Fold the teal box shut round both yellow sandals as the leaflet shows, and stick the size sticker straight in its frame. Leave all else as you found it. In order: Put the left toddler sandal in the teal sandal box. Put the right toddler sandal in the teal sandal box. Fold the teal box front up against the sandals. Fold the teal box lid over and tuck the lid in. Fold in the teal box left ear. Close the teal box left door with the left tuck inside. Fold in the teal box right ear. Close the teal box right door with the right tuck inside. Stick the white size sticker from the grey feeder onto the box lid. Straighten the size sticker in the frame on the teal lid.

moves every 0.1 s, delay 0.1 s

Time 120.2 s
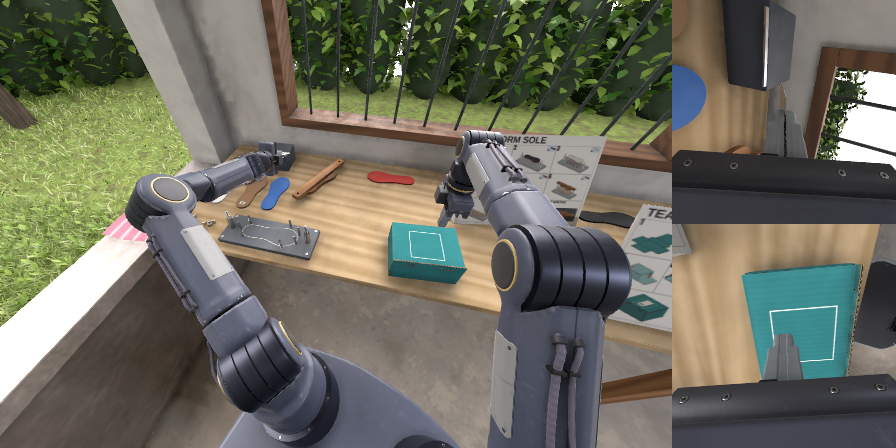C548 R571623358500600500485500401000e556556281 L448626453517537591507407537000e411579328 E531548

R501499498 L543497463e485511492
L541498464501499499500e491509496
L542498463e497506500
L542500463e501503503
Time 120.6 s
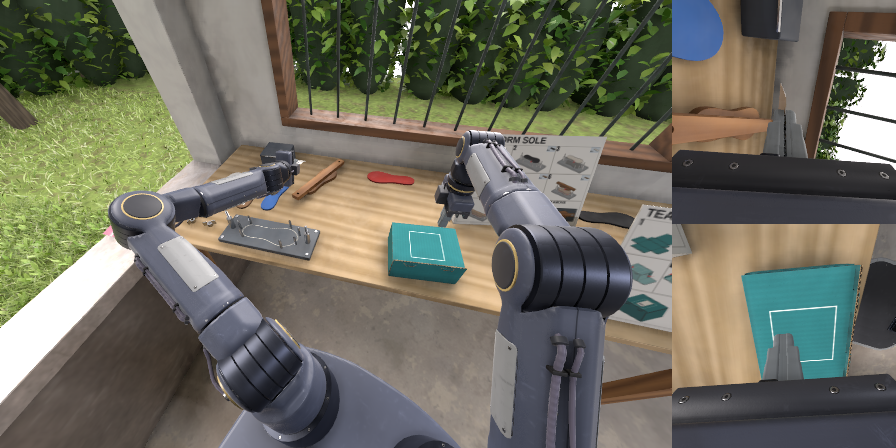C548 R571623358500600500485500401000e555556282 L466625436517536592507407536000e406582325 E531548

L542500463e505501506
L542500463e509501510
L541499464e513500513
R501499498 L541499463e517501516
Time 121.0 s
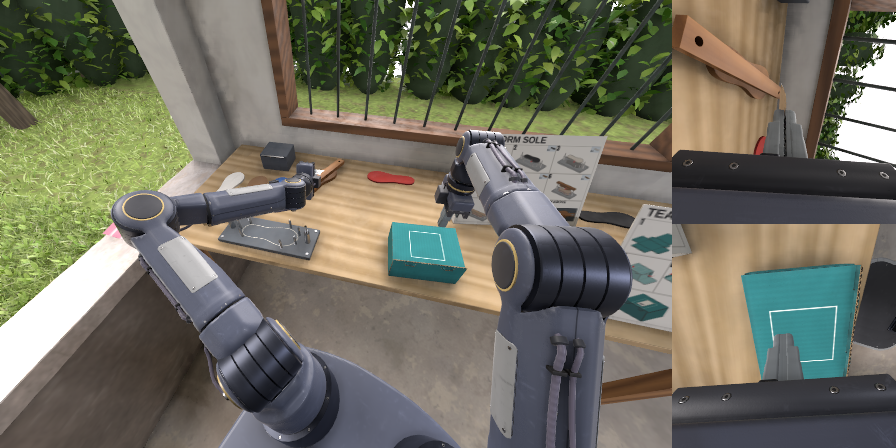C548 R571623358500600500485500401000e555556282 L483625420517536592506407536000e409583329 E531548

L542500462501500500500e520501519
L541500463501499500500e525501522
L541500464e529502524
L541500463e533504525
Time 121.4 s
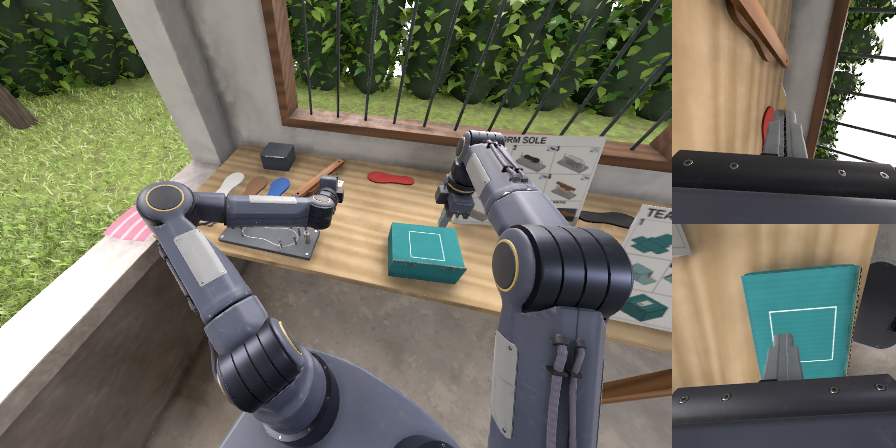C547 R571623358500600500485500401000e555555281 L501625404516535592506406535000e420583338 E531548

L540500463e538503524
L542500463e545505525
L542499463e550505523
L541500463500499500500e555506521
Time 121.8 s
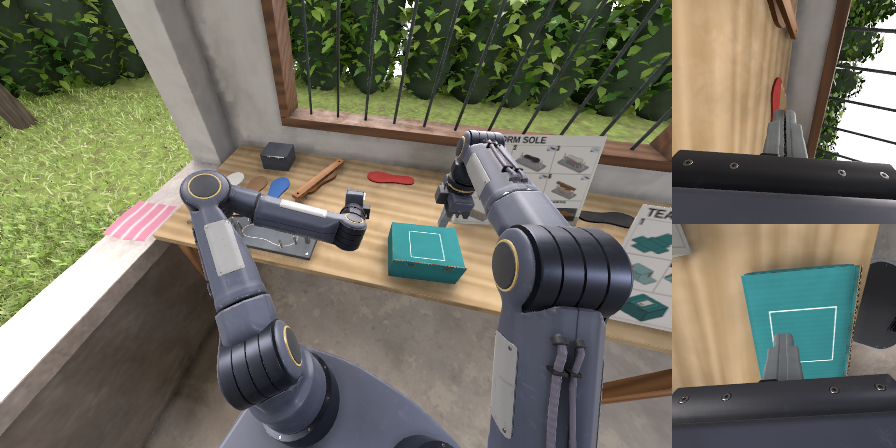C548 R571623358500600500485500401000e555555281 L519626388516535592506406535000e438585348 E531548

R500499498500501500500 L542500462e559508518
L541500463e561504511
L541500462501500500500e564489501
L541499463e566477490
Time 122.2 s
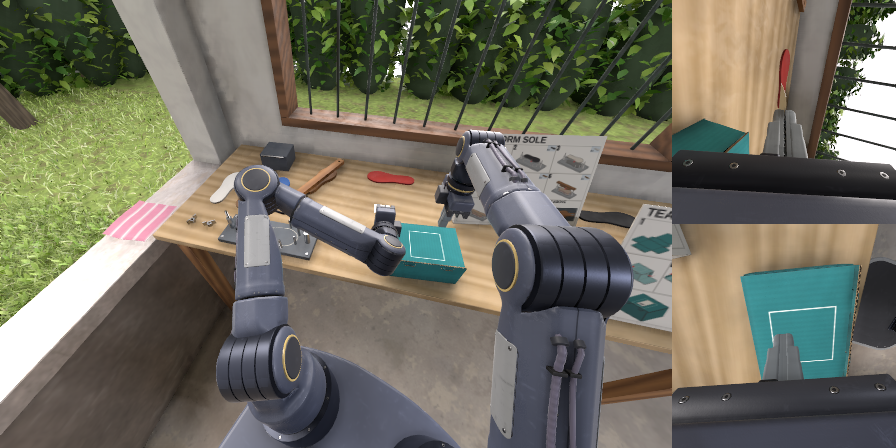C548 R571623358500600500484500401000e555555281 L537626371515535592506406535000e465584352 E531548

L542499463e565474482
L542499463500499500500e562476477
L542500462e560478471
L536500466e549482471
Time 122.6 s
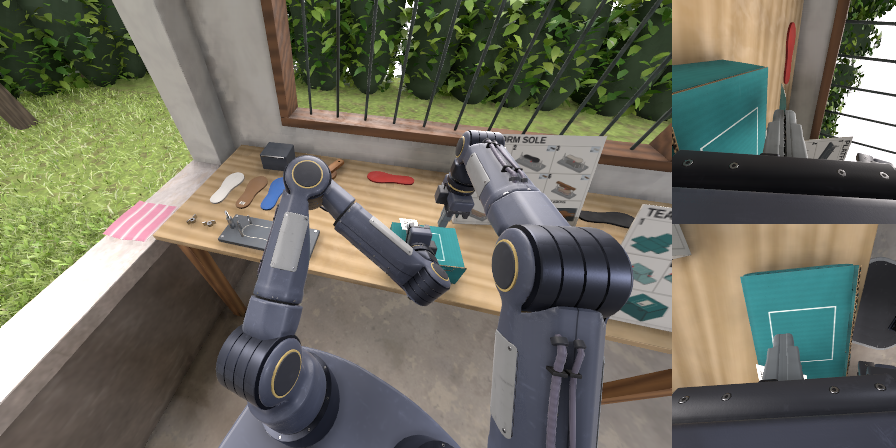C547 R571623358500600500484500401000e555555281 L555626355514534593505406534000e492574342 E531548

L520499480e525490482
R500500499
hold
hold
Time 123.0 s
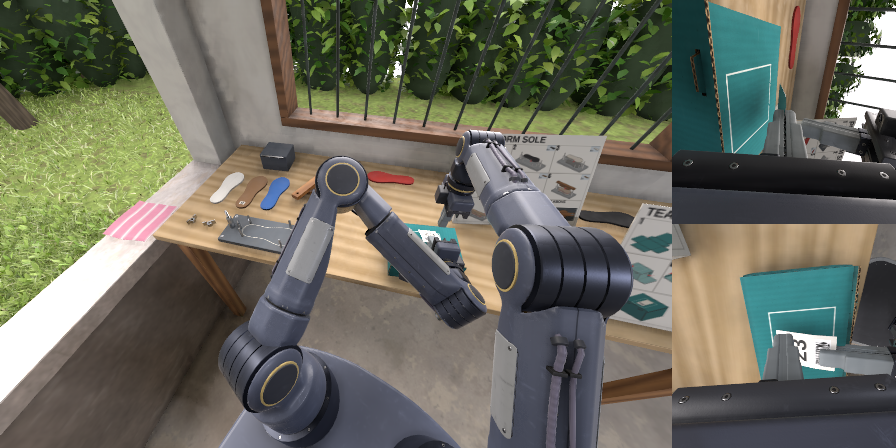C547 R571623358500600500484500401000e555555281 L562626349514534593505406534000e499571337 E531548

hold
R495504500 L500503499
R491510501 L500506499e504498497
R489513501 L499508499e505496495
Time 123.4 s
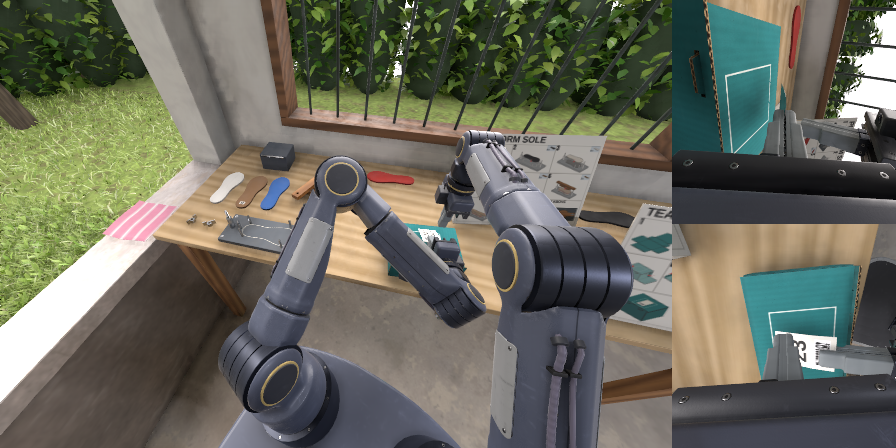C547 R570624358500600500484500401000e554556282 L562627349514534593505406534000e499571337 E531548

R488512500 L499508499e505497495
R489512501 L500508499e506499495
R490513501 L500507499e506499495
R493513501 L499508499e505499496
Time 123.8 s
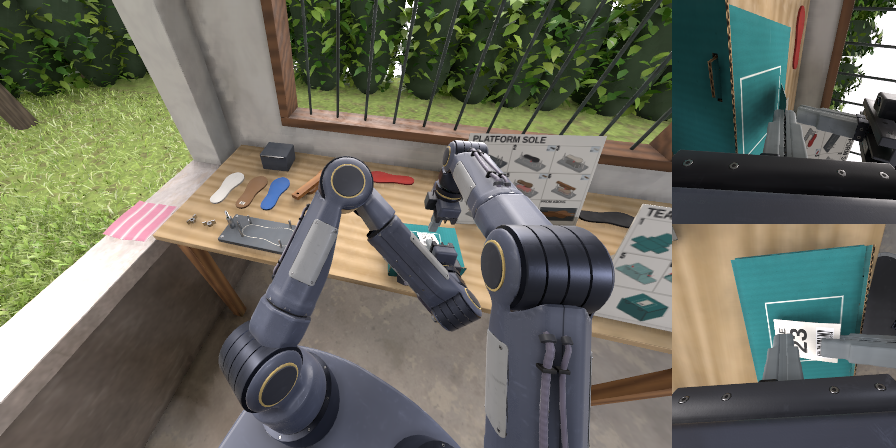C547 R565631359500600500484500401000e552557283 L562631349514534593505406534000e502569335 E531548

R496513500 L499508499e506500496
R498512499
R500510498 L500501499500499500500
R500508499
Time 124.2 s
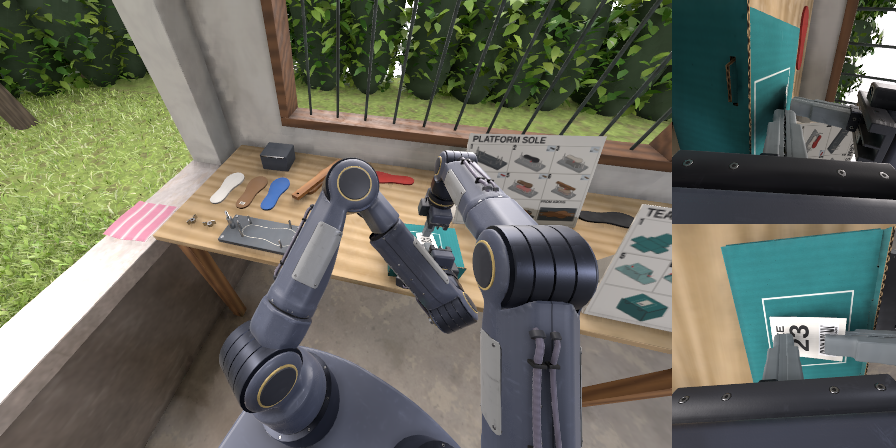C547 R563636359500600500484500401000e551558284 L562634349514534593505406534000e503569334 E531548

R500508499
hold
R500503499
hold
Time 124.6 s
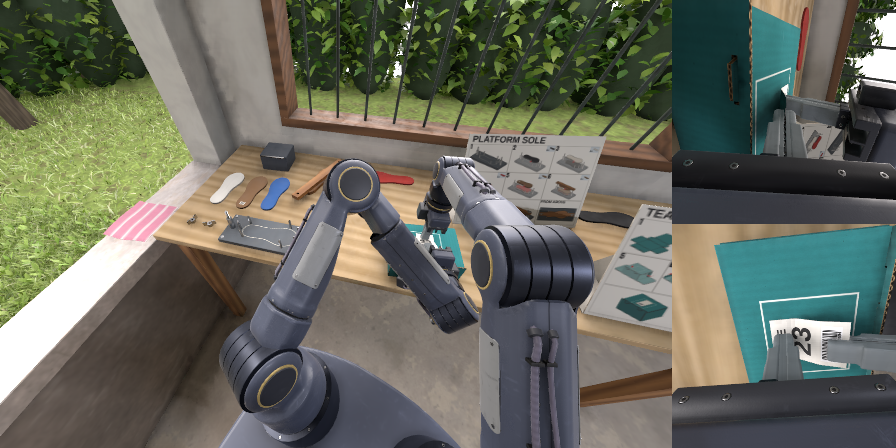C547 R563638359500600500484500401000e551559285 L562634349514534593505406534000e503570334 E531548

hold
L500497499500500500510e499496497
L500496499e499493495
Le500495496
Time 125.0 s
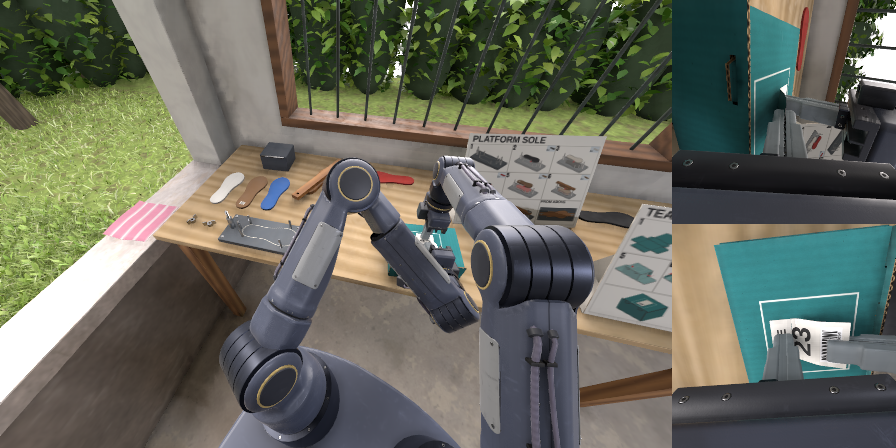C547 R563638359500600500484500401000e551559285 L562633349514535593505406534000e503568333 E531548

hold
hold
L499498497
L498496491e503492492
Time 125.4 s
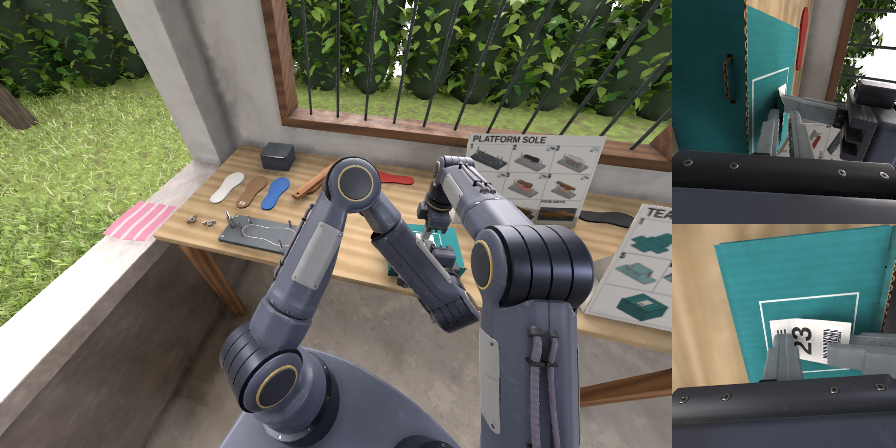C547 R564638359500600500484500401000e551559285 L562633348514534593505406534010e503567332 E531548

L497493484e505485484
L494492481e504483482
L489493483e500485486
L479493488500500500500e491481487
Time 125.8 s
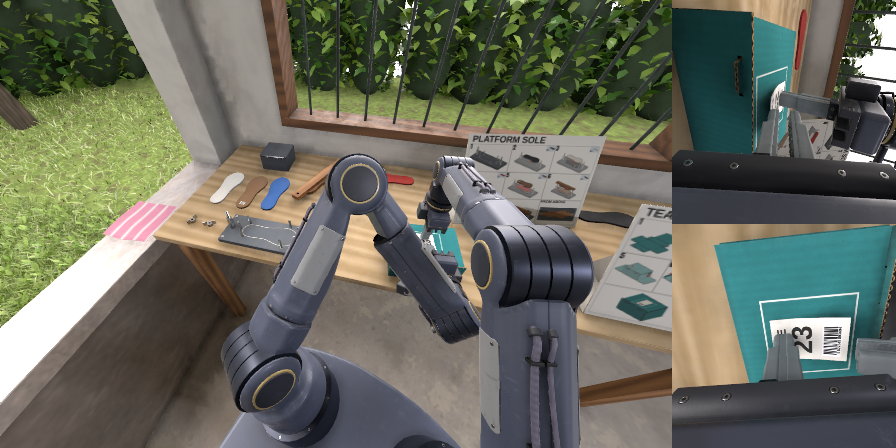C547 R563638360500600500484500401000e551559285 L559630342514534593505406534010e504561325 E531548

R500501499 L467492493e481478489
R500497498 L461492496
R499492496 L459493497
R498492489 L458493496
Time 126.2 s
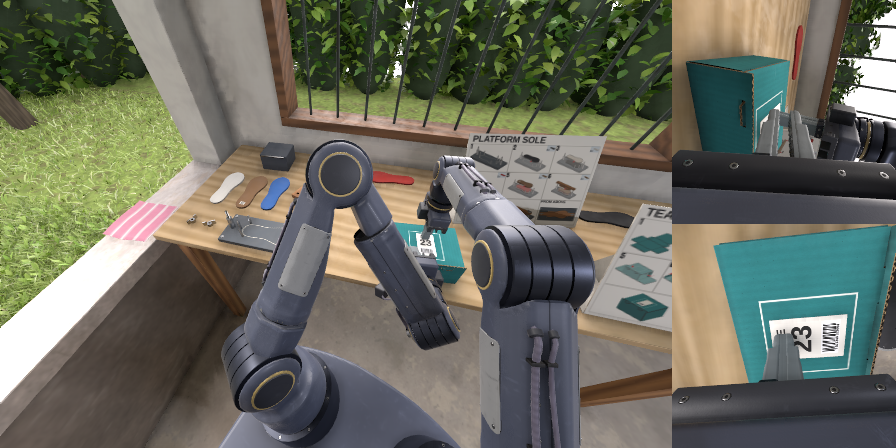C547 R563637359500600500484500401000e551558284 L543627339514534593505406534010e494552322 E531548

R497497484 L462493496
R498504488 L477496497
R500508495 L492498499
R501506499
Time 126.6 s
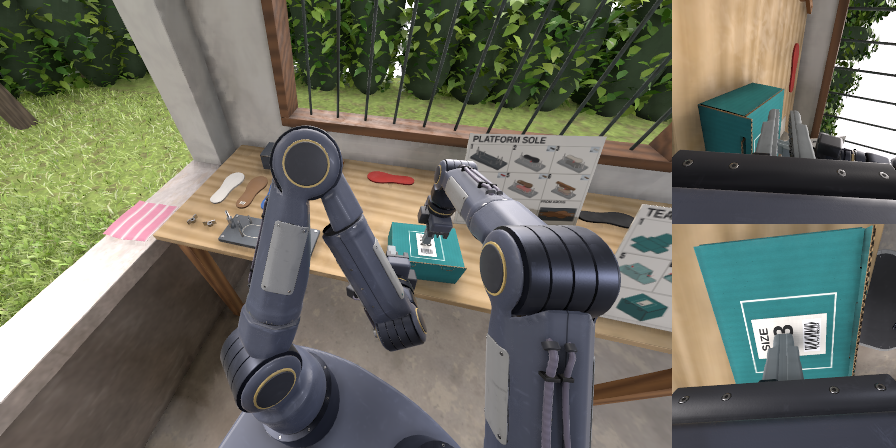C547 R563638355500600500484500401000e551555281 L532625339514534593505406534010e486548321 E531548

hold
R500497498
R500492496
R498492489
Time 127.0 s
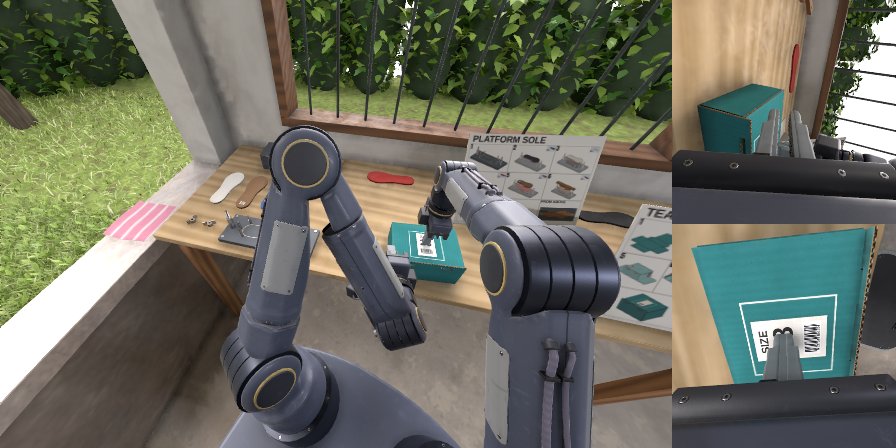C547 R563637354500600500484500401000e551554280 L533625339514534593505406534010e486548321 E531548

R497497483
R498504488
R500509496 L500500499
R500507499
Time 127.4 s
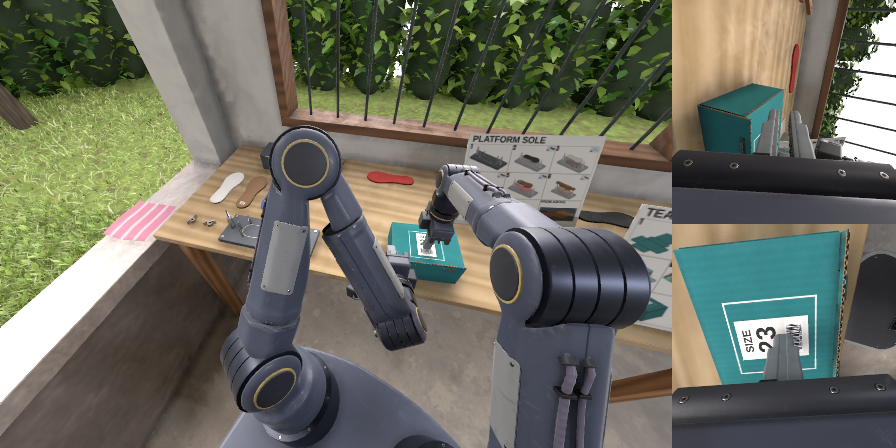C547 R562638350500600500484500401000e550551277 L533625339514534593505406534010e487548321 E531548

R500501499
R500497498
R499492496
R498492490
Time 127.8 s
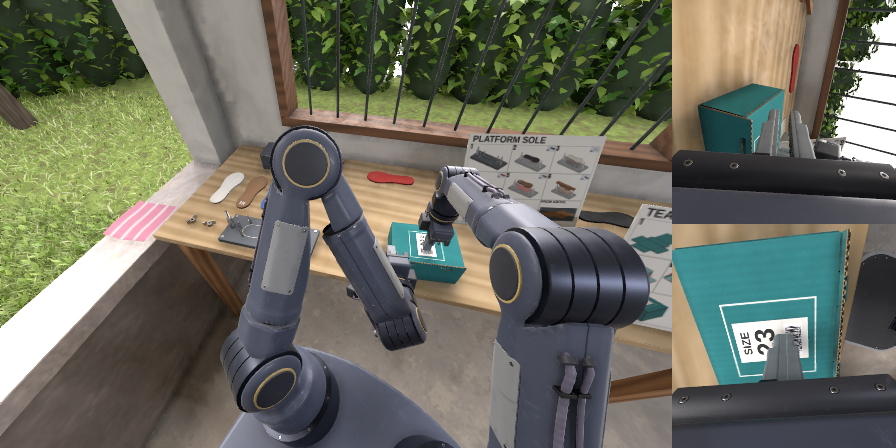C547 R562637349500600500484500401000e550550276 L533626339514534593505406534010e487548321 E531548

R498497485
R499504488
R500508495
R500507499
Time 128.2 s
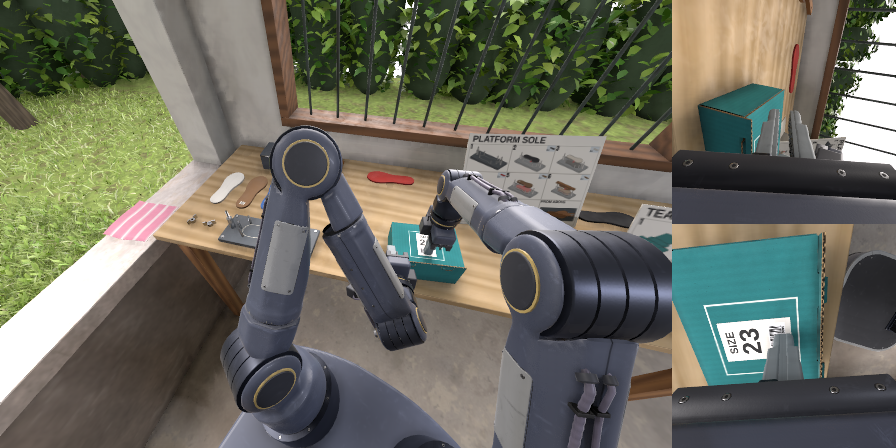C547 R561638345500600500484500401000e550548274 L533625339514534593505406534010e487548321 E531548

hold
hold
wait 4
R503484502500500500515 L487493501500500500529
R507465505500500500540 L474487503500500500540
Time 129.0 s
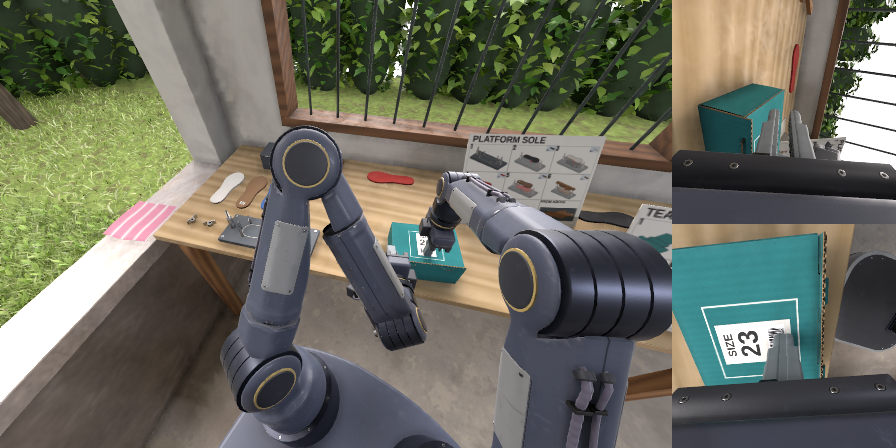C547 R561638345500600500484500401000e550548274 L532625339514534593505406534010e484547321 E531548

R512457509501500500540 L469483503501500500540
R518461512500500500540 L470484503500500500540
R522462515500500500540 L470485504500500500540
R521466515500500500540 L472486503500500500540
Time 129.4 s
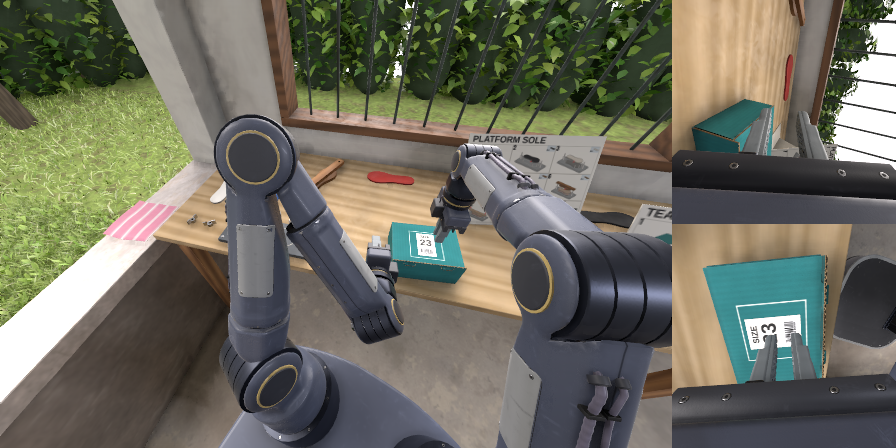C547 R568620350500600500484500401029e554549274 L519619341514534593505406534042e464539313 E531548

R513479509500500500540 L483491501500500500540
R504493502500500500540 L494496499500500500540
R500499499500500500540 L500499499500500500540
R500500499500500500530 L500499499500500500533
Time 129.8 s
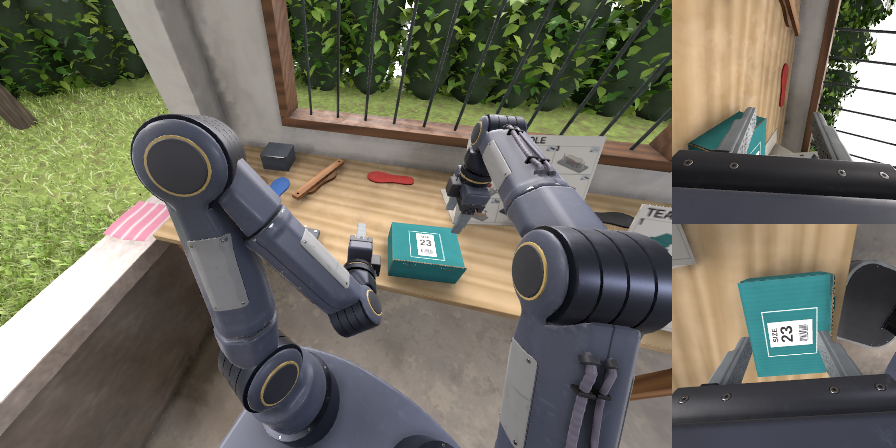C547 R573613353500600500484500401087e556551277 L513616342514534593505406534074e457537307 E531548

hold
hold
hold
hold
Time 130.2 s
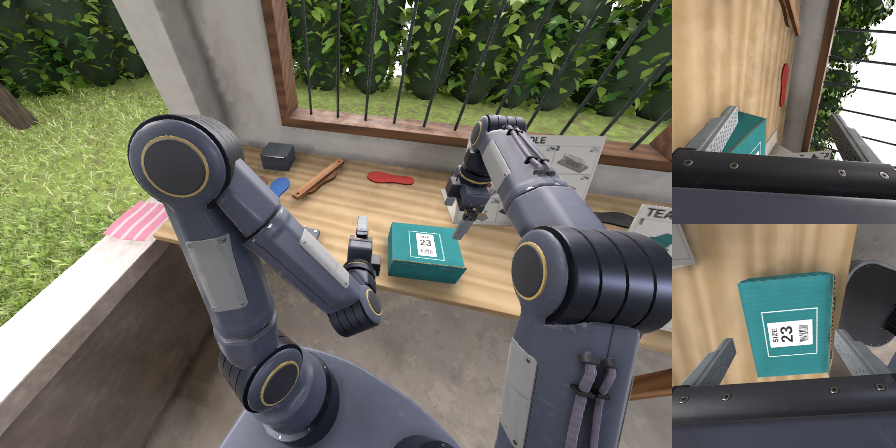C547 R573613353500600500484500401110e556551277 L513616342514534593505406534100e457537307 E531548

hold
hold
hold
hold
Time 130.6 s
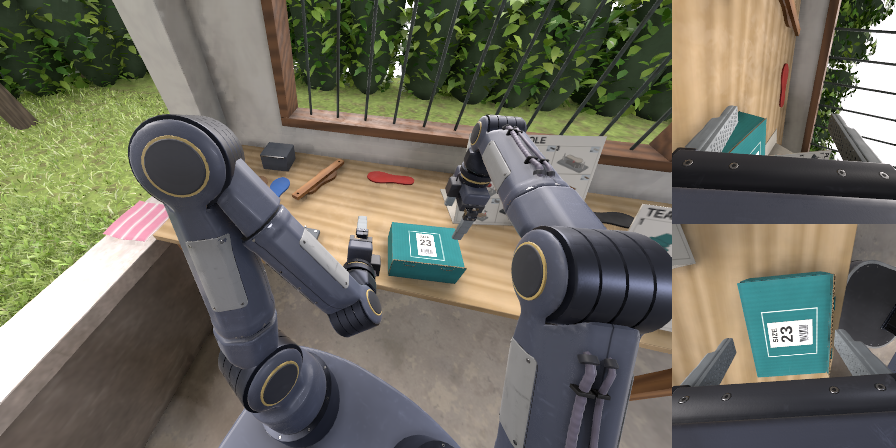C547 R573613353500600500484500401110e556551277 L513616342514534593505406534100e457537307 E531548

hold
hold
hold
hold
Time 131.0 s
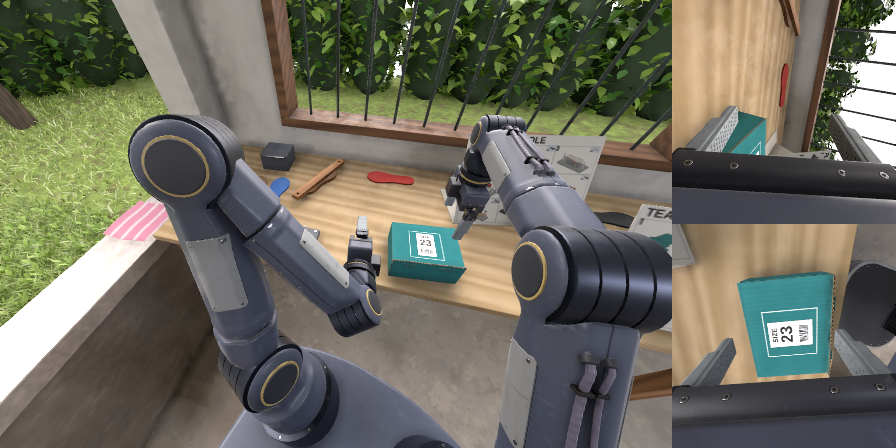C547 R573613353500600500484500401110e556551277 L513616342514534593505406534100e457537307 E531548

done
